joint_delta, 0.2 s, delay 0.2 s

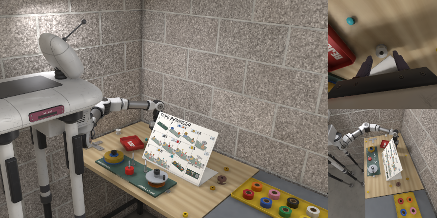R joints -41 94 101 67 75 82 -84, 860 64 52, -5 -10 -99, 86 -51 1, 58. Torso joints 641. Base. Camera -529 -1218 996, 69 62 -36, 68 -74 3

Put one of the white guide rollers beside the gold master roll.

R499496503502503495499500 B500500500
